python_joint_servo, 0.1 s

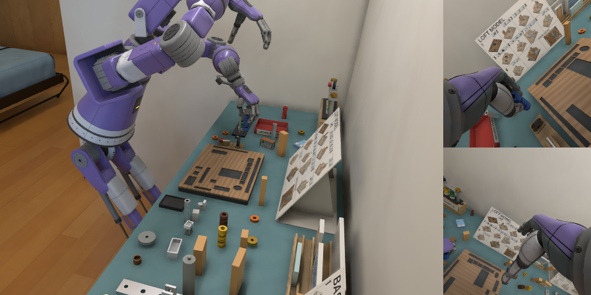R joints 140 20 -61 95 79 -115 69, 462 -26 1304, 0 0 -100, 100 0 0, 96, tips 15 -12 123, 21 106 124, 4 106 125, -13 107 122. L joints 98 66 -81 134 48 -69 61, 444 170 952, 0 0 -100, -97 23 0, 14, tips 14 -34 123, 24 -63 125, 5 -63 125, -10 -43 56. Torso joints 433. Base. Camera 688 -1196 1552, -21 86 -47, 96 27 6
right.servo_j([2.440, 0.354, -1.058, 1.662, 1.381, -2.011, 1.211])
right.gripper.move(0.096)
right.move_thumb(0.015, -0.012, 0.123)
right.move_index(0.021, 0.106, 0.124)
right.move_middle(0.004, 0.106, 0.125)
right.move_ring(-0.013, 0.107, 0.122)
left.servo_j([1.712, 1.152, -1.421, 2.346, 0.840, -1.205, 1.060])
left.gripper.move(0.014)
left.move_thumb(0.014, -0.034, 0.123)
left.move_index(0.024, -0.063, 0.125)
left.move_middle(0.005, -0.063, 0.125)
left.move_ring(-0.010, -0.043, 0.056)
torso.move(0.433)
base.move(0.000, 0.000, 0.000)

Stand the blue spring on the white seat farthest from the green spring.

left.servo_j([1.687, 1.365, -1.391, 2.349, 0.917, -1.083, 0.935])
left.gripper.move(0.000)
left.move_thumb(0.017, -0.059, 0.112)
left.move_index(0.022, -0.049, 0.120)
left.move_middle(0.006, -0.049, 0.119)
left.move_ring(-0.010, -0.043, 0.055)
